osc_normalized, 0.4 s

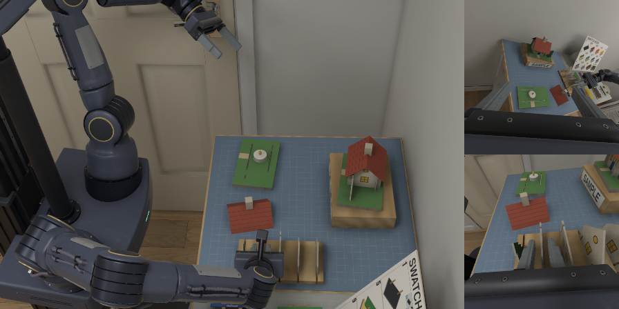R 510 -33 866, -12 81 -58, 99 15 0, 22. L 333 432 1094, 76 -43 -48, -22 -87 43, 110. Base. Camera 697 -864 2136, -19 65 -74, 97 22 -6

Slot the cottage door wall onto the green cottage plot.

[0.000, 0.018, -0.037, -0.006, -0.009, 0.001, 1.00, 0.000, 0.000, 0.000, 0.000, 0.000, 0.000, -1.00, 0.000, 0.000, 0.000]
